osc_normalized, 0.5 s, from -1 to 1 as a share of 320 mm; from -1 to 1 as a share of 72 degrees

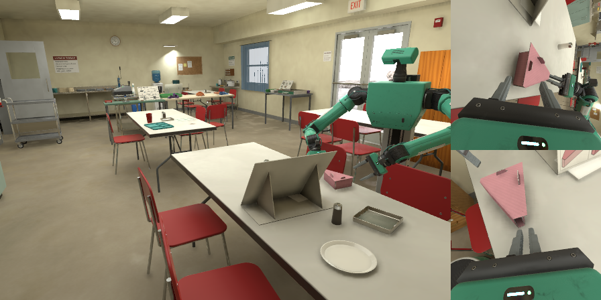R 669 -207 793, 45 54 -71, 77 -64 0, 13. L 723 29 845, 19 -76 -62, -27 -65 72, 62. Base. Camera 2226 510 1394, -69 -67 -27, -69 72 -2

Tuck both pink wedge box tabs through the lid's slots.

[-0.063, -0.072, 0.102, 0.003, 0.000, 0.000, 0.09, -0.018, 0.071, 0.071, 0.000, 0.000, 0.000, -0.12, 0.000, 0.000, 0.000]
